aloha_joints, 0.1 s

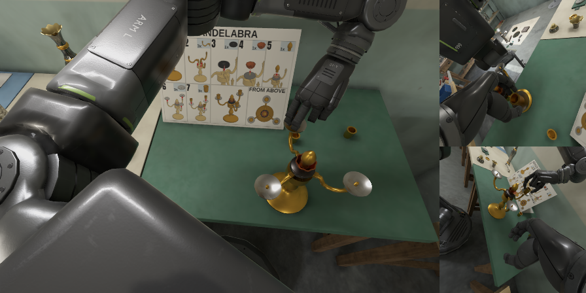R joints 105 78 -104 119 117 -58 -44, 359 -253 219, 0 1 -100, 22 97 0, 37, tips 15 21 124, 24 73 125, 7 73 125, -10 40 66, -21 39 59. L joints 101 15 -105 72 131 -105 -128, 428 82 219, 0 1 -100, 100 -6 0, 35, tips 17 -22 124, 24 -72 126, 6 -71 125, -10 -40 61, -22 -40 55. Torso joints 294. Base. Head 35 57. Camera 68 38 610, 41 32 -85, 58 -82 -2
[1.767, 0.269, -1.834, 1.250, 2.285, -1.830, -2.226, 0.36, 0.017, -0.022, 0.124, 0.024, -0.072, 0.126, 0.006, -0.071, 0.125, -0.010, -0.040, 0.061, -0.022, -0.040, 0.055, 1.838, 1.359, -1.822, 2.077, 2.034, -1.020, -0.769, 0.39, 0.015, 0.021, 0.124, 0.024, 0.073, 0.125, 0.007, 0.073, 0.125, -0.010, 0.040, 0.066, -0.021, 0.039, 0.059, 0.294, 0.000, 0.000, 0.000, 0.616, 0.988]

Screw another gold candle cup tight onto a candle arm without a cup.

[1.798, 0.274, -1.806, 1.245, 2.305, -1.872, -2.209, 0.38, 0.016, -0.021, 0.124, 0.024, -0.073, 0.126, 0.006, -0.072, 0.125, -0.010, -0.040, 0.063, -0.022, -0.040, 0.058, 1.793, 1.259, -1.836, 2.023, 1.977, -0.924, -0.681, 0.39, 0.015, 0.021, 0.124, 0.024, 0.073, 0.125, 0.007, 0.073, 0.125, -0.010, 0.040, 0.066, -0.021, 0.039, 0.059, 0.294, 0.000, 0.000, 0.000, 0.616, 0.988]
